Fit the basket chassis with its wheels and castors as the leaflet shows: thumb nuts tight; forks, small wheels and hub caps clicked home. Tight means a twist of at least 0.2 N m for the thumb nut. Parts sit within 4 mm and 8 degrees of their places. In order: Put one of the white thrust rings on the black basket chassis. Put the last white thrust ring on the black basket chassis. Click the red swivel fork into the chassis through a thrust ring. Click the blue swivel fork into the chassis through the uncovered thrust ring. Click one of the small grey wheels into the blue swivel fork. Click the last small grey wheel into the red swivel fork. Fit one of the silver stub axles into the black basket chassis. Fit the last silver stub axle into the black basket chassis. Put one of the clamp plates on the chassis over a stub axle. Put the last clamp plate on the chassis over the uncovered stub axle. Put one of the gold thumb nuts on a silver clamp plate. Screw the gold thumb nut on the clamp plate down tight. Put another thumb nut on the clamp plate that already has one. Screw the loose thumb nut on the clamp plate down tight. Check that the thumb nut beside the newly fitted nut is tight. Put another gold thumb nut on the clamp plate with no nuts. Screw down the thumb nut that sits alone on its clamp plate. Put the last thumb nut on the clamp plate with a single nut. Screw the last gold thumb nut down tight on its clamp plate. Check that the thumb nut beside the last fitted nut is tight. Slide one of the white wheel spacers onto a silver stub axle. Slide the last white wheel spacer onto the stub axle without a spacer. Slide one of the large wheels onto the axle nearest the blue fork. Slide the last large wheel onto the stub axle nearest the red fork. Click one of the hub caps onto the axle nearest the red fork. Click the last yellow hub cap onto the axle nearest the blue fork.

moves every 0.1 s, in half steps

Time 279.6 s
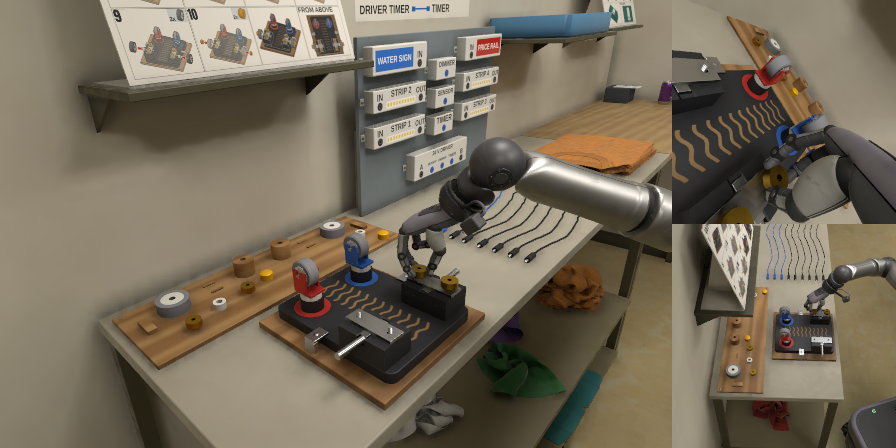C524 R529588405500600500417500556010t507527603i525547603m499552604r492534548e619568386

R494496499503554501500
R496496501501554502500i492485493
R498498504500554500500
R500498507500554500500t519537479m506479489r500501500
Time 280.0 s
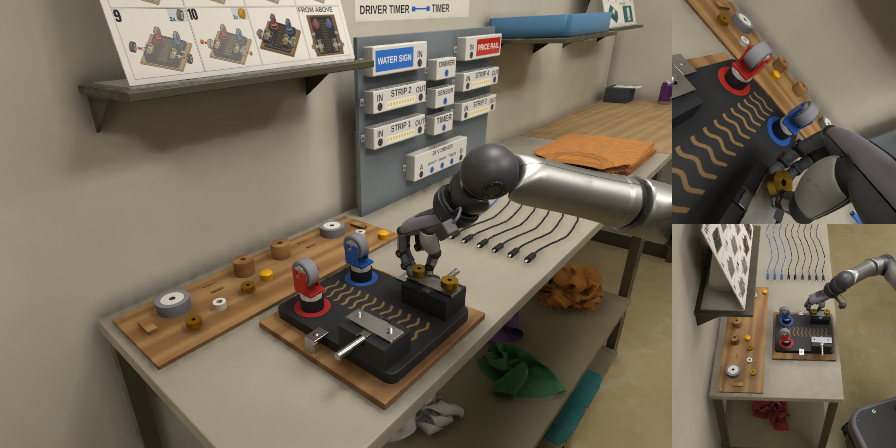C524 R527588404499600500435500576012t499527602i517547604m498555605r492535547e617565388

R504496509502556499500
R506496508502556499500t524538478i500486493
R506496508501558497500
R506496505499558498500t527538478m503477488
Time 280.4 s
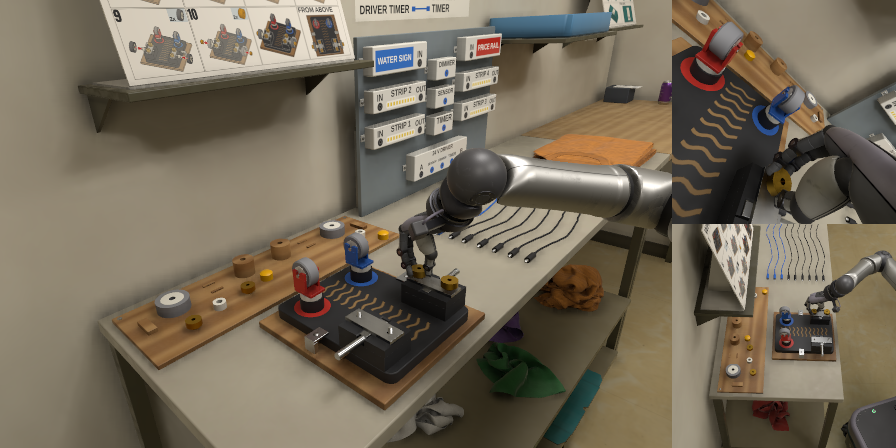C524 R527588405499600500455500589009t497529601i520544603m502556605r492536547e613559391

R503496505499558498500
R503496505502558499500t528537478i496488493m501476487
R505494504502558499500
R504494502501558497500
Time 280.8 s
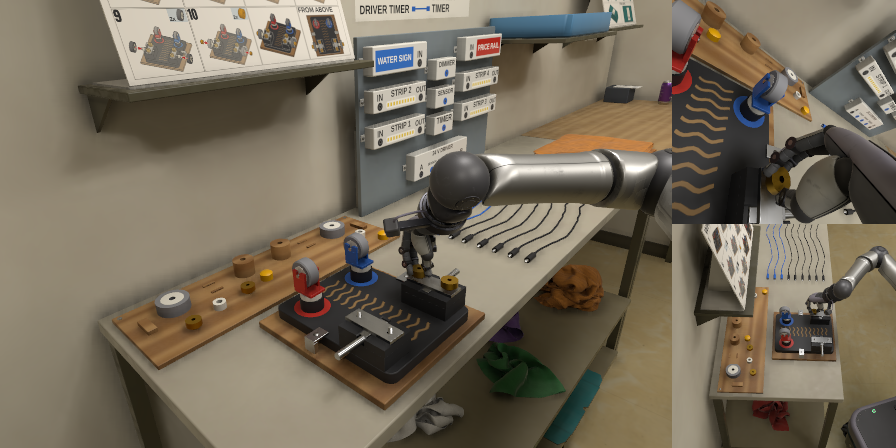C524 R528588405499600500482500598006t497531601i522541602m507557605r492536547e607552393

R502496503499554498500i494489493m497474485
R502494503499542498500
Rt520530483i496495497m496478490
R507494503
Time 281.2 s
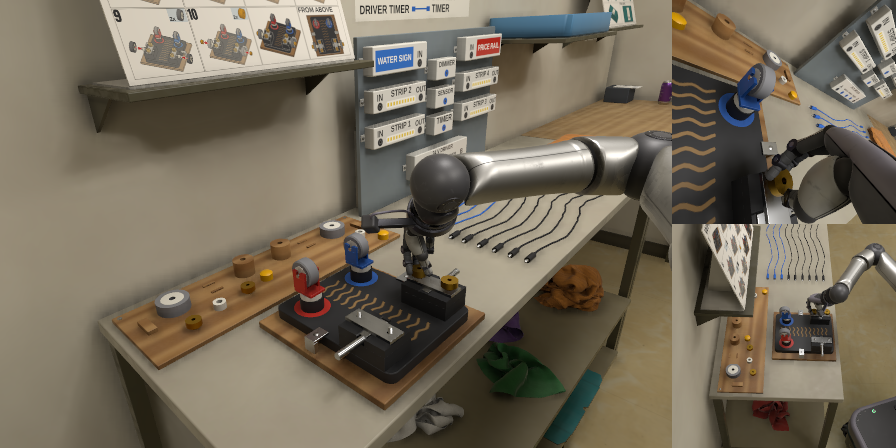C524 R527588405499600501504499600002t492534598i520539601m506558605r492536547e602546395

hold
Rt524532484i497492496m503474489
hold
Rt523530486m504478491
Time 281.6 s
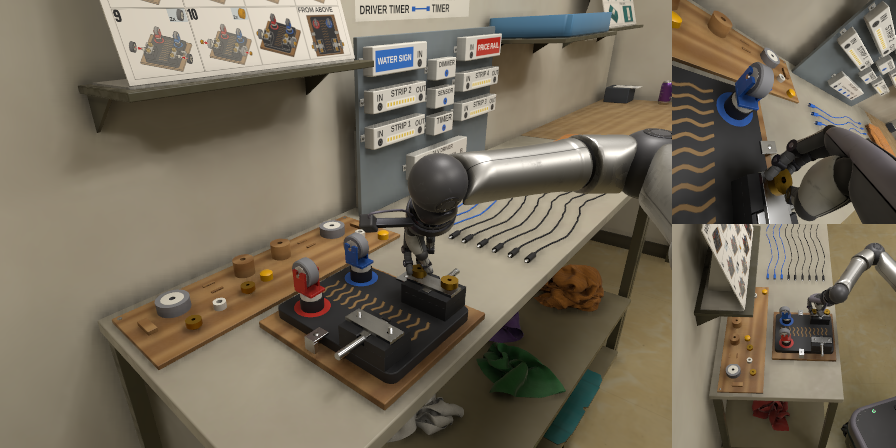C524 R527587405499600501507499600000t494543596i519538601m502558607r492536547e601546395

Rt521521493i498496498m502479491r500500501
Rt518495504i500508502m503489495r500499504
Rt516482508i501516504m504497498r500500506
Rt516478509i501518504m504498498r500498507
